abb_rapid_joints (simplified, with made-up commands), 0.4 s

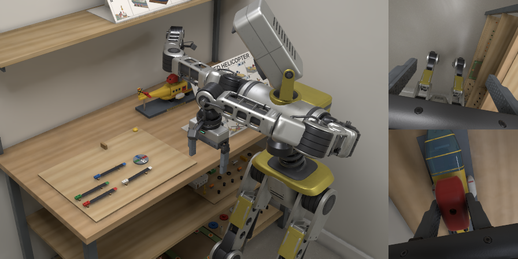R joints 111 88 71 52 88 89 44, -166 -721 125, 0 0 -100, 7 100 0, 40. L joints 119 13 -90 85 118 -99 74, 403 2 322, 0 0 -100, 0 -100 0, 110. Torso joints 383. Base. Camera 1305 817 1200, -61 -59 -54, -70 71 2
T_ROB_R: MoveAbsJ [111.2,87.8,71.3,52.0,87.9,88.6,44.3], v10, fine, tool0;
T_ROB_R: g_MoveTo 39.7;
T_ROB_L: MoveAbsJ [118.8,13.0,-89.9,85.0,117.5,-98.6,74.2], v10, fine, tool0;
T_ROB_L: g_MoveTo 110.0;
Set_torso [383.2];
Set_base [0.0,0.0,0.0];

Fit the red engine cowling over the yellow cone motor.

T_ROB_R: MoveAbsJ [112.2,87.9,72.6,51.8,86.4,86.7,44.5], v30, fine, tool0;
T_ROB_R: g_MoveTo 0.2;
